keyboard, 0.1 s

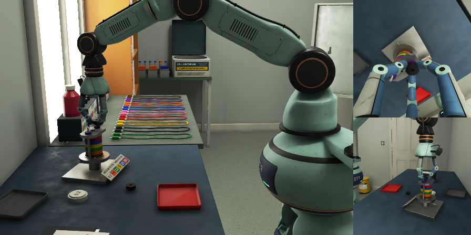R -266 343 1224, 0 100 1, 98 0 22, 23, tips 0 -20 147, 17 10 146, -17 9 146. Base. Camera 516, 0 26 96, 100 0 0

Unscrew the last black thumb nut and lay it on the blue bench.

> d1 r1 q12 x15
